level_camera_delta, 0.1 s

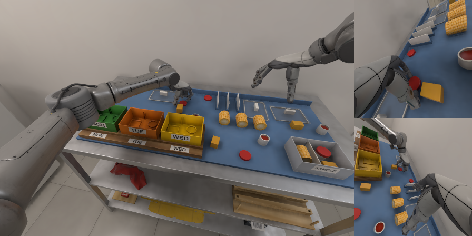R 323 283 450, 0 100 0, -58 0 82, 104, tips 9 -10 133, 25 112 135, 6 113 135, -11 113 131. L 30 481 647, 0 100 0, -84 0 -55, 23, tips 15 -23 122, 17 -77 123, 6 -47 73, -11 -44 65. Base. Head 0 42. Camera 498, 0 67 74, 100 0 0

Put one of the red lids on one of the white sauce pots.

R500500500500500500500t500500500i500500500m500500500r500500500 L501482498500501500496t500497499i500502500m500500499r500500500 B500500500
